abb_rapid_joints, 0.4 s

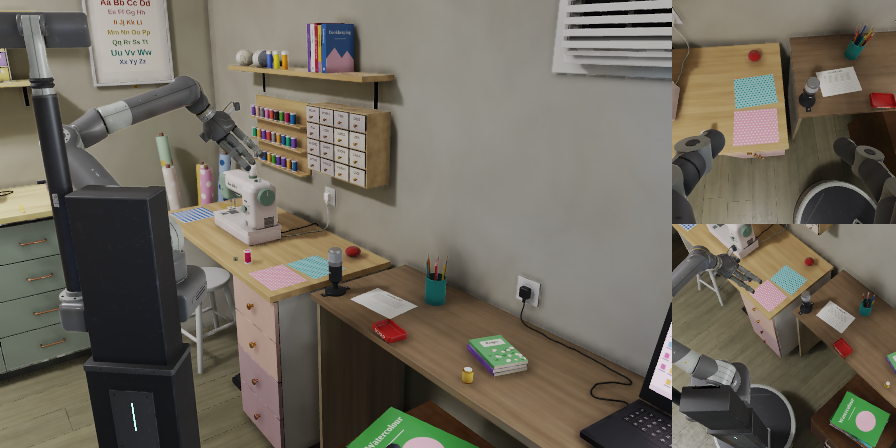R joints -72 59 -122 109 25 80 73, 547 -114 530, 36 -50 -79, -83 -56 -3, 108, tips 0 -71 176, 30 124 158, 0 61 178, -30 124 158. Torso joints 775. Base. Camera -1233 -630 902, 94 11 -32, 11 -99 -1
MoveAbsJ [-72.2,59.0,-121.9,108.7,24.8,79.6,72.7], vmax, fine, tool0;
g_MoveTo 108.4;
Set_thumb [0.0,-71.2,176.3];
Set_index [30.3,123.9,157.8];
Set_middle [0.0,60.5,177.9];
Set_ring [-30.3,123.9,157.8];
Set_torso [775.4];
Set_base [0.0,0.0,0.0];

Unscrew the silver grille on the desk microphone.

MoveAbsJ [-53.0,58.0,-108.9,99.6,21.0,87.0,79.0], vmax, fine, tool0;
g_MoveTo 85.5;
Set_thumb [0.0,-58.2,176.2];
Set_index [30.3,124.9,157.1];
Set_middle [0.0,49.2,178.0];
Set_ring [-30.3,124.9,157.1];
Set_base [-0.1,0.0,0.0];
